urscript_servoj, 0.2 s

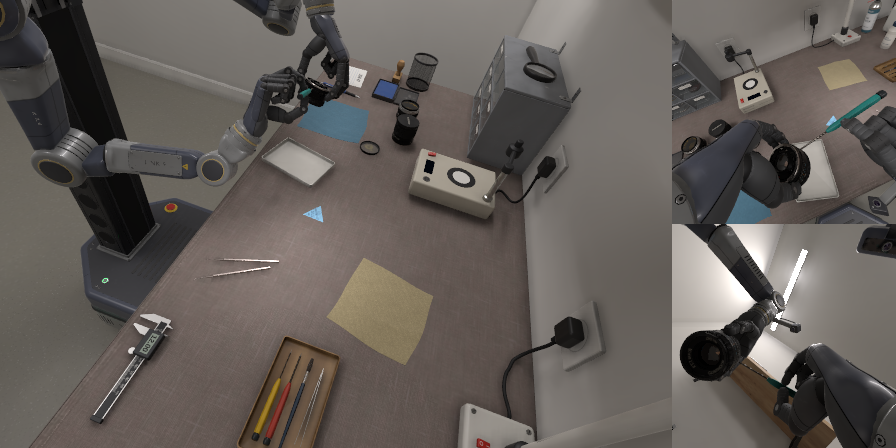R joints -39 4 24 90 -33 53 5, 495 11 232, 87 42 25, -41 34 85, 0, tips 17 36 107, 19 54 107, 7 46 63, -10 43 56, -22 42 51. L joints 38 63 -55 105 60 -99 56, 476 108 187, -23 -35 -91, -97 1 24, 55, tips 15 -14 125, 24 -83 125, 6 -84 125, -10 -43 55, -22 -42 51. Torso joints 535. Camera 685 -605 596, -8 65 -75, 94 30 16
servoj([-0.6761, 0.0622, 0.4178, 1.5686, -0.5673, 0.9204, 0.0937]) # right
rq_move(255) # right
set_thumb([0.017, 0.036, 0.107]) # right
set_index([0.019, 0.054, 0.107]) # right
set_middle([0.007, 0.046, 0.063]) # right
set_ring([-0.010, 0.043, 0.056]) # right
set_little([-0.022, 0.042, 0.051]) # right
servoj([0.6669, 1.0911, -0.9534, 1.8383, 1.0391, -1.7338, 0.9735]) # left
rq_move(109) # left
set_thumb([0.015, -0.014, 0.125]) # left
set_index([0.024, -0.083, 0.125]) # left
set_middle([0.006, -0.084, 0.125]) # left
set_ring([-0.010, -0.043, 0.055]) # left
set_little([-0.022, -0.042, 0.051]) # left
set_torso([0.535])

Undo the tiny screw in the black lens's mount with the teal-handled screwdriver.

servoj([-0.7103, -0.0076, 0.3895, 1.7001, -0.5213, 0.6886, 0.0923]) # right
rq_move(253) # right
set_thumb([0.018, 0.042, 0.104]) # right
set_index([0.020, 0.047, 0.103]) # right
servoj([0.6672, 1.0923, -0.9526, 1.8400, 1.0398, -1.7357, 0.9747]) # left
rq_move(150) # left
set_thumb([0.019, -0.055, 0.112]) # left
set_index([0.022, -0.062, 0.121]) # left
set_middle([0.006, -0.063, 0.119]) # left
set_ring([-0.010, -0.044, 0.055]) # left
set_little([-0.021, -0.042, 0.051]) # left
